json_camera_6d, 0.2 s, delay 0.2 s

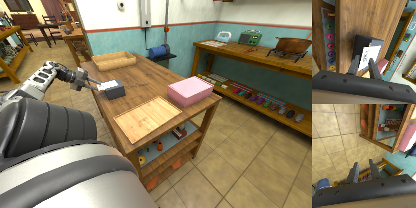R 513 165 244, -8 27 96, -67 -73 15, 30. L -344 -106 686, 65 24 72, 54 -81 -22, 28. Base. Head 49 39. Camera 434, 0 -78 -63
{"right": {"position": [0.513, 0.165, 0.244], "rotation": [-0.738, 0.632, -0.235, -0.670, -0.727, 0.148], "gripper": 0.030}, "left": {"position": [-0.344, -0.106, 0.686], "rotation": [-0.528, -0.535, 0.659, 0.544, -0.809, -0.221], "gripper": 0.028}, "base": [0.000, 0.000, 0.000], "head": [0.850, 0.680]}

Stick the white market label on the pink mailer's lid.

{"right": {"position": [0.513, 0.165, 0.244], "rotation": [-0.738, 0.632, -0.235, -0.670, -0.727, 0.148], "gripper": 0.030}, "left": {"position": [-0.341, -0.114, 0.680], "rotation": [-0.528, -0.535, 0.659, 0.545, -0.809, -0.221], "gripper": 0.006}, "base": [0.000, 0.000, 0.001], "head": [0.849, 0.680]}
